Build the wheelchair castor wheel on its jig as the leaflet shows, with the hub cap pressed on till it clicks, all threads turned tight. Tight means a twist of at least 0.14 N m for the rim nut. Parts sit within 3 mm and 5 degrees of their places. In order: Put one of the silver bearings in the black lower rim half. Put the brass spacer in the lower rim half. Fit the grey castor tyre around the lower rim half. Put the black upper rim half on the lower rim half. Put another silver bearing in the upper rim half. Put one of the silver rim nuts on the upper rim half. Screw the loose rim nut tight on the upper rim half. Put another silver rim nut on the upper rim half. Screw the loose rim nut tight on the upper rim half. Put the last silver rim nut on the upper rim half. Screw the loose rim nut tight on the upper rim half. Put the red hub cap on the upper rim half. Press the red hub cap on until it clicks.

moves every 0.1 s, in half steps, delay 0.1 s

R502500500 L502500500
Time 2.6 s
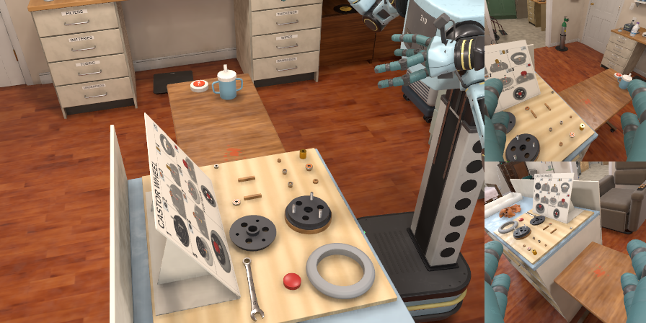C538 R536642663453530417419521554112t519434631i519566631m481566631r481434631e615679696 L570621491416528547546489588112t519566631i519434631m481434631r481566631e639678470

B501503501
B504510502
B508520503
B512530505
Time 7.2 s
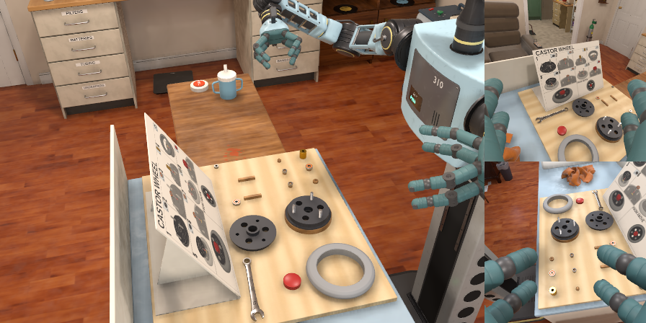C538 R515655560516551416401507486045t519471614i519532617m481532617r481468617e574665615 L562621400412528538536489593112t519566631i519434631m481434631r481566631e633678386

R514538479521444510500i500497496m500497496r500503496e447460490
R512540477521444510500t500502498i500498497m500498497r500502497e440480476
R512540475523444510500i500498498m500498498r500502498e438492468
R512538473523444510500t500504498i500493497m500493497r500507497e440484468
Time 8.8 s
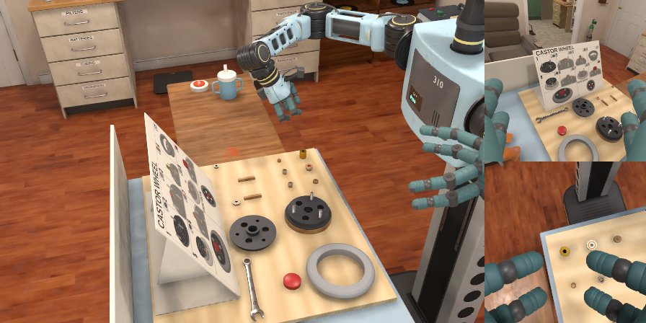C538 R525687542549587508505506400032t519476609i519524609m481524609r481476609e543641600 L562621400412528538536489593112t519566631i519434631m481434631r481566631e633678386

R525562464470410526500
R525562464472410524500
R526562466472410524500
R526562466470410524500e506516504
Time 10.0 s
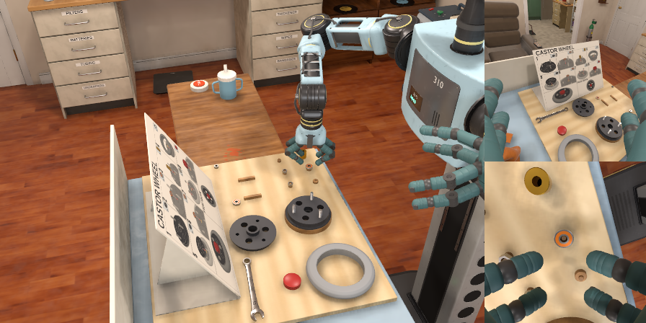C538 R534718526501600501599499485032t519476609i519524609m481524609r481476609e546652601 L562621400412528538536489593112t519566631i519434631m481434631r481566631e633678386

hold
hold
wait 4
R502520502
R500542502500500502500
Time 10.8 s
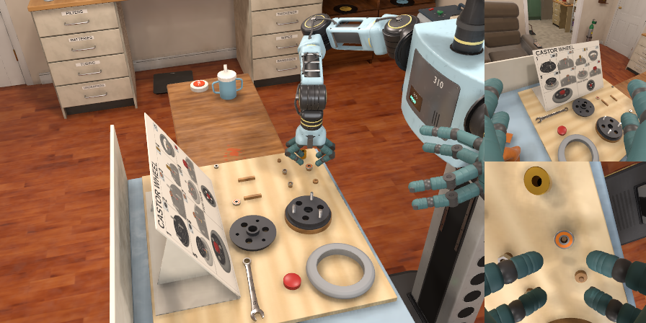C538 R534718527500600500599500485032t519476609i519524609m481524609r481476609e546652601 L562621400412528538536489593112t519566631i519434631m481434631r481566631e633678386

R500554502
R500552502
R502544502
R502532502
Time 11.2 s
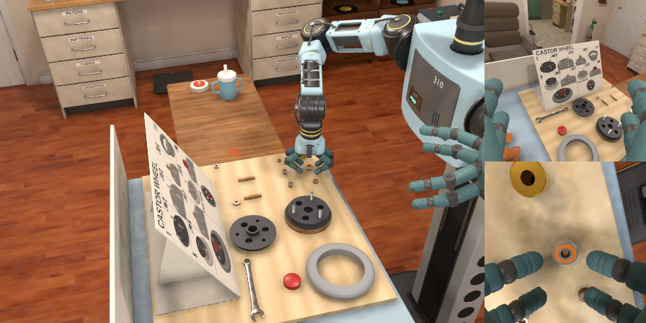C538 R533728527500600500599500485032t519476609i519524609m481524609r481476609e547656600 L562621400412528538536489593112t519566631i519434631m481434631r481566631e633678386

R502520502
hold
hold
hold
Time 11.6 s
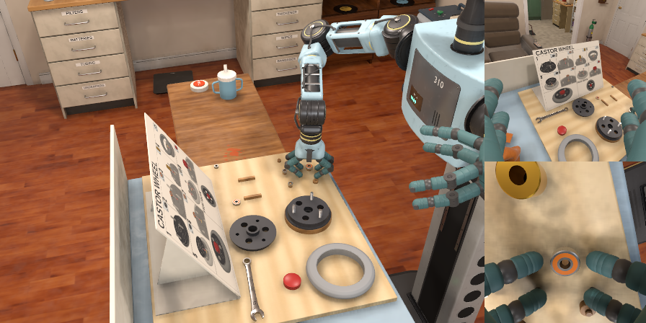C538 R533730527500600500599500485032t519476609i519524608m481524609r481476609e547656600 L562621400412528538536489593112t519566631i519434631m481434631r481566631e633678386

R502490502t500500501
R502480502
R502478502
hold
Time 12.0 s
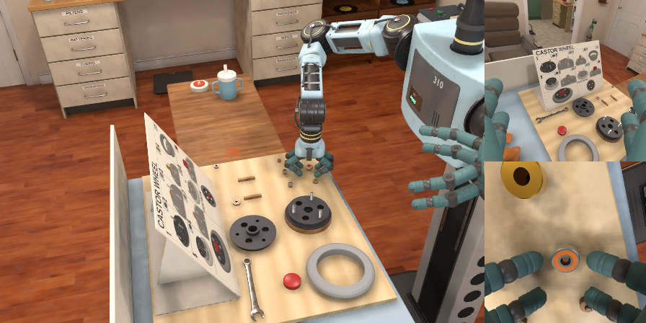C538 R533728527500600500599500485032t519476609i519524609m481524609r481476609e547656600 L562621400412528538536489593112t519566631i519434631m481434631r481566631e633678386

hold
hold
hold
Rt500505500i500495500m500495500r500505500
hold
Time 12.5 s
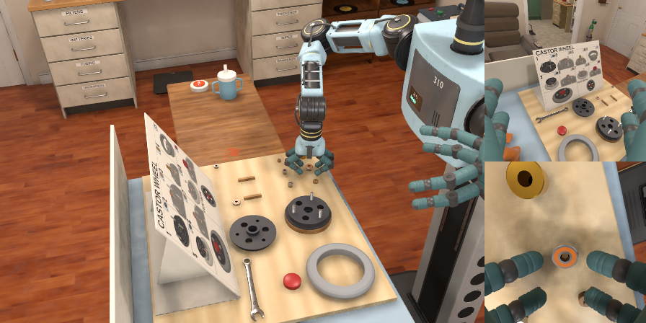C538 R533727527500600500599500485032t519476609i519524609m481524609r481476609e547655600 L562621400412528538536489593112t519566631i519434631m481434631r481566631e633678386

Rt500505499i500495500m500495500r500505500
Rt500505499i500495500m500495500r500505500
Rt500505500i500495500m500495500r500505500
Rt500505500i500495500m500495500r500505500
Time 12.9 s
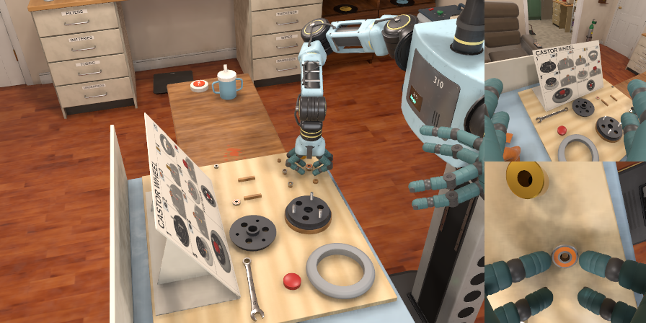C538 R533727527500600500599500485017t519484609i519517609m481517609r481483609e547655600 L562621400412528538536489593112t519566631i519434631m481434631r481566631e633678386

Rt500505500i500495500m500495500r500505500
Rt500499500i500500501m500495500r500505500
Rt500499500i500501500m500495500r500505500
Rm500495500r500505500
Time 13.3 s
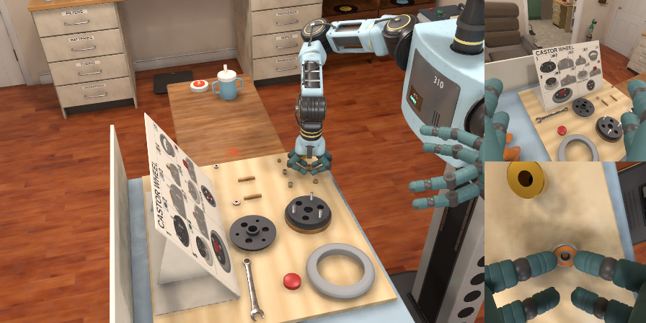C538 R533727527500600500599500485012t519486609i519514609m481512609r481488609e547655600 L562621400412528538536489593112t519566631i519434631m481434631r481566631e633678386

Rm500495500r500505500
Rm500495500r500505500
Ri500499500m500500499r500500499
Rt500502499i500496498m500499498r500501498
Rt500503498m500498497r500502497
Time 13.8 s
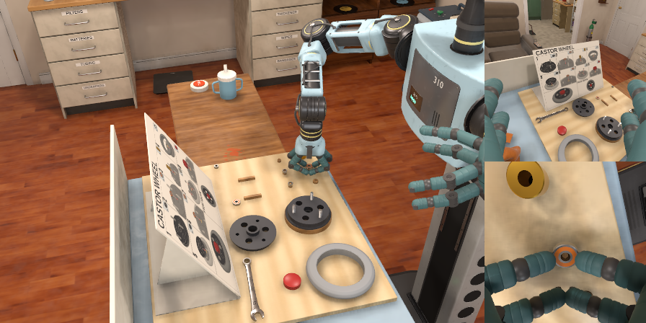C538 R533727527500600500599500485013t519485609i519515609m481507609r481493609e547655600 L562621400412528538536489593112t519566631i519434631m481434631r481566631e633678386

Ri500496498m500497498r500503498
R500498500t500503499i500496498m500497498r500503498
Ri500495498m500496498r500504498
R502496500t500504498i500494497
R502490502m500496497r500505497
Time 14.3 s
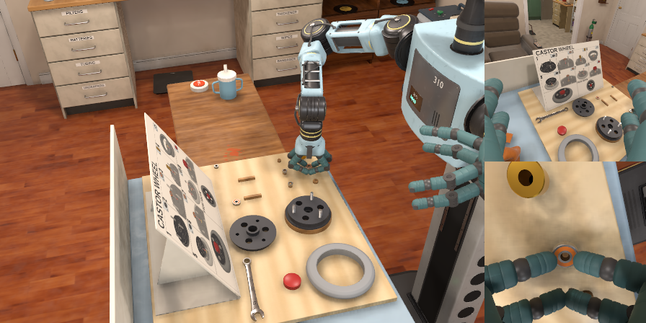C538 R533727527500600500599500485011t519486609i519514608m481506607r481494607e547655600 L562621400412528538536489593112t519566631i519434631m481434631r481566631e633678386

R502484502
R502474502
R502470502
R502476502
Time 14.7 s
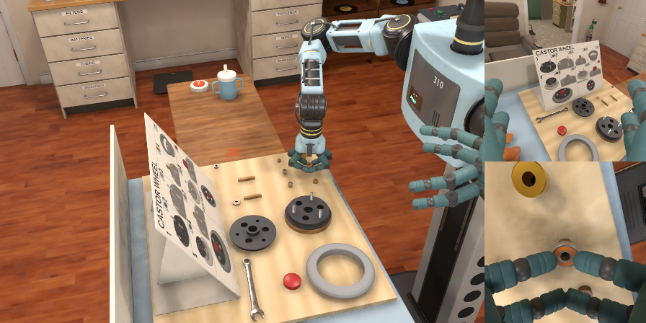C538 R533724527500600500599500485011t519486609i519514609m481506607r481494607e547654601 L562621400412528538536489593112t519566631i519434631m481434631r481566631e633678386

hold
hold
hold
hold
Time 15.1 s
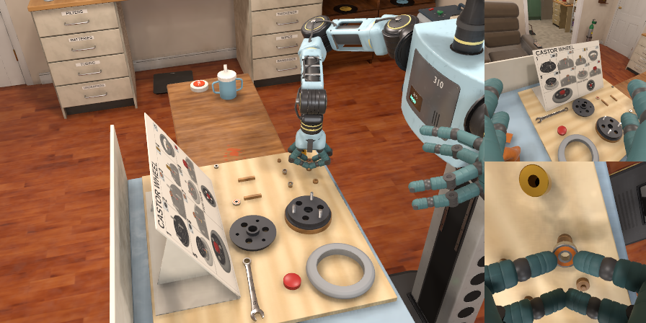C538 R534722527500600500599500485011t519486609i519514609m481506607r481494607e547654601 L562621400412528538536489593112t519566631i519434631m481434631r481566631e633678386

R500474500
R500450496500502500500
R498436474500506500500
R494440443500508500500
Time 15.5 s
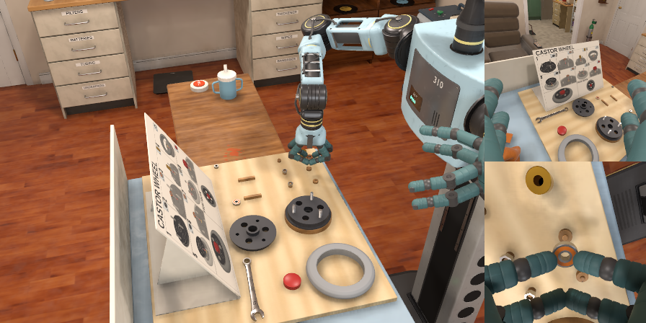C538 R533717526499600500599501484011t519486609i519514609m481506607r481494607e546652601 L562621400412528538536489593112t519566631i519434631m481434631r481566631e633678386

R490460411500510498500
R486480391500510498500e437510395
R486494381500510500500e442512384
R487498377500508500500e452512382
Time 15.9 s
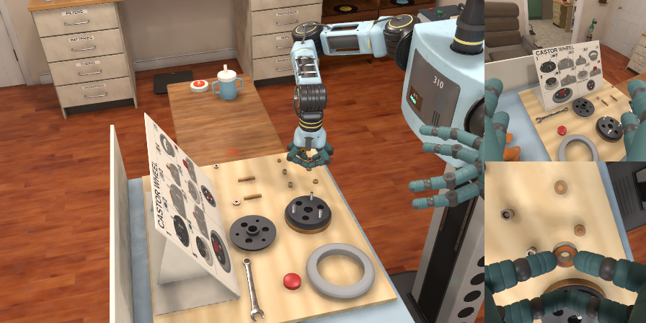C538 R531710508501600501597500477011t519486609i519514609m481506607r481494607e535653584 L562621400412528538536489593112t519566631i519434631m481434631r481566631e633678386

R487498377498508502500e462508377
R487498377498508502500
R488502383498510502500
R487508393498508500500
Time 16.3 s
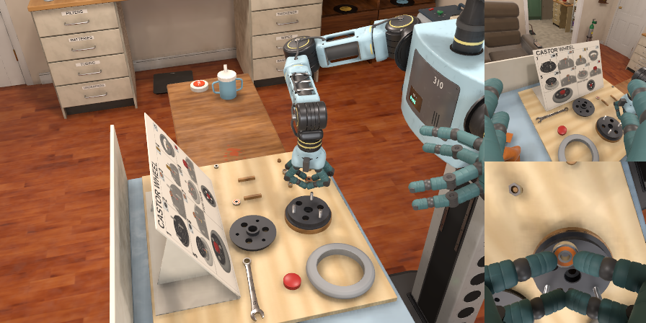C538 R528710487501600501596500473011t519486609i519514609m481506607r481494607e530654563 L562621400412528538536489593112t519566631i519434631m481434631r481566631e633678386

R491524427498506500500
R497538464498504502500
R501534490
hold
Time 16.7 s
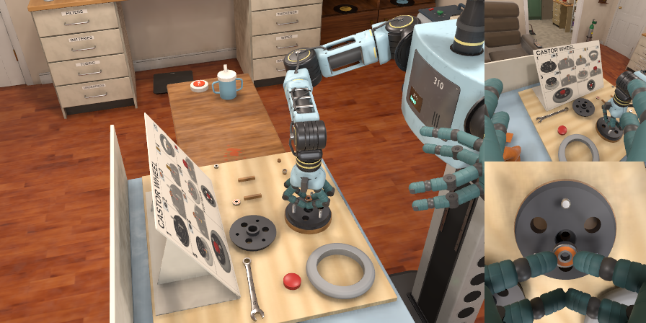C538 R527715477501600501595500470011t519486609i519514609m481506607r481494607e530657553 L562621400412528538536489593112t519566631i519434631m481434631r481566631e633678386

Ri500493496
hold
hold
R500516504498500500500
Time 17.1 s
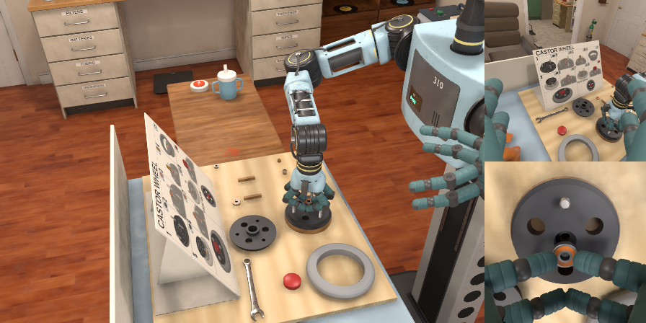C538 R527716477500600500595500470011t519486609i519514609m481506607r481494607e530657553 L562621400412528538536489593112t519566631i519434631m481434631r481566631e633678386

R502530504
R502534504
R502526502
R502518502
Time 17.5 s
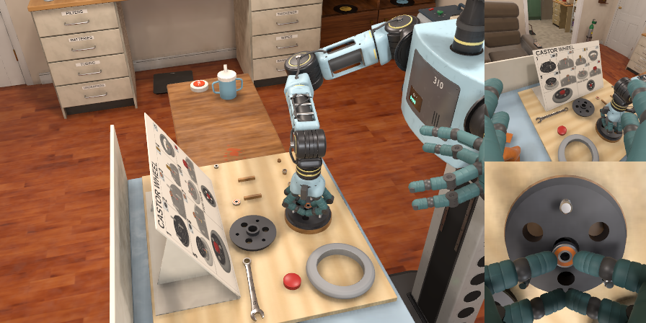C538 R527720477500600500595500470011t519486609i519514609m481506607r481494607e531659554 L562621400412528538536489593112t519566631i519434631m481434631r481566631e633678386

R502514502
hold
hold
hold
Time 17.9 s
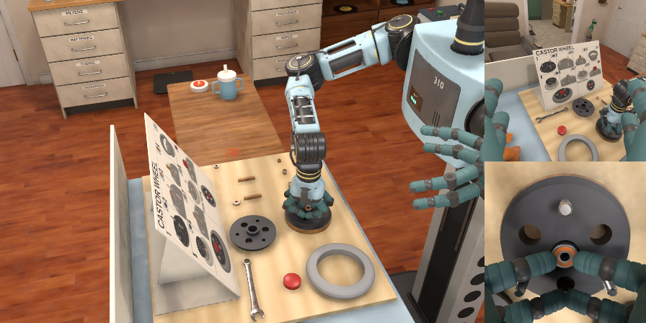C538 R527722477500600500595500470011t519486608i519514608m481506607r481494607e531660553 L562621400412528538536489593112t519566631i519434631m481434631r481566631e633678386

R500504502
R500500502498502500500
R502500502
hold
hold
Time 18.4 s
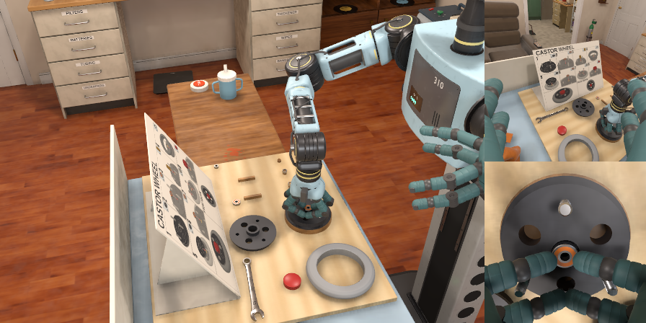C538 R527722477500600499595499469011t519486608i519514609m481506607r481494607e531660554 L562621400412528538536489593112t519566631i519434631m481434631r481566631e633678386

R502502502500500500500
R502504502
R502506502
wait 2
R502500502
R502496502
hold
